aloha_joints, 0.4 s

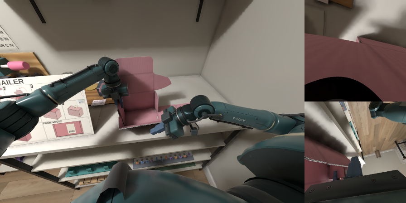R joints 40 64 -52 139 -103 53 -11, 335 -92 919, 20 70 -69, -96 27 -1, 0. L joints 81 13 -76 73 79 -99 54, 525 38 925, -1 0 -100, -7 -100 0, 9. Torso joints 355. Base. Head -15 41. Camera 110 -22 1291, 72 -20 -66, -27 -96 0
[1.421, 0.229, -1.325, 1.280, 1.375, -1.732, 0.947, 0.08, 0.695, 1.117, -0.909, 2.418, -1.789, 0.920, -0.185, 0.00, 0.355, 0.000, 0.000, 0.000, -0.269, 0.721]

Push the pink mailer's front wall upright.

[1.421, 0.227, -1.326, 1.280, 1.374, -1.730, 0.946, 0.00, 0.779, 0.782, -0.997, 2.314, -2.026, 1.077, 0.021, 0.00, 0.355, 0.000, 0.000, 0.000, -0.268, 0.721]
